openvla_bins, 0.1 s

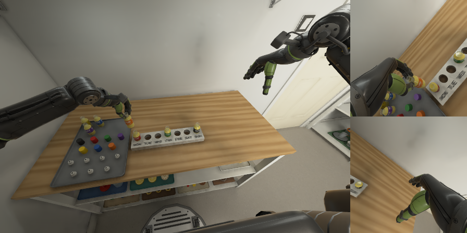R 319 -131 464, 0 70 71, -15 -70 70, 96, tips 15 -12 123, 21 106 124, 4 106 125, -13 107 122, -28 104 102. L -235 -10 555, 0 70 71, -17 70 -69, 13, tips 15 -32 124, 24 -61 125, 6 -60 125, -10 -42 56, -22 -41 51. Base. Camera 1358, 0 -70 -71

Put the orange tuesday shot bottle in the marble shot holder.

128 128 128 128 128 128 255 128 128 128 128 128 128 128 128 128 128 128 128 128 128 128 145 133 128 128 127 127 0 128 128 128 128 128 128 128 128 128 128 128 128 128 128 128 128 128 128
